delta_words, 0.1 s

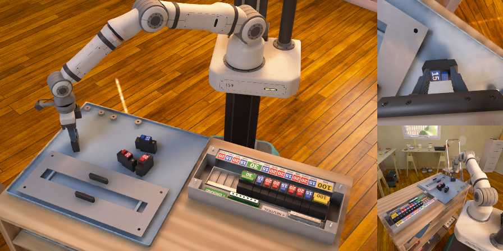R -434 1132 1183, 1 100 0, -22 0 98, 39. Base. Camera 2003, -1 68 73, 100 2 0

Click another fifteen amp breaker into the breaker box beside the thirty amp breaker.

R right 17 up 36 near 6 ccw 2 close 9 B500500500
